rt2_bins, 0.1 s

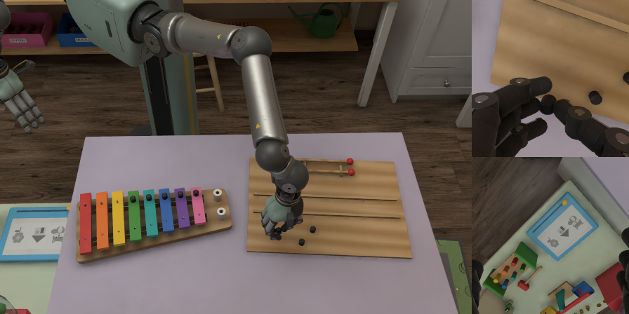R 484 40 204, 0 0 -100, 0 100 0, 126, tips 0 -75 145, 23 74 147, 0 74 147, -23 74 147. L 260 802 82, 3 -3 -100, -76 65 -4, 11, tips 0 12 143, 23 -8 145, 0 -17 147, -23 -9 145. Base. Camera 845 1113 1210, -49 -38 -79, -63 78 1

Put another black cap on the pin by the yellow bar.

0 128 128 128 128 128 128 0 128 128 128 128 128 128 128 128 128 128 128 128 136 112 131 128 128 128 255 128 128 128 128 128 128 128 128 128 128 128 128 128 128 128
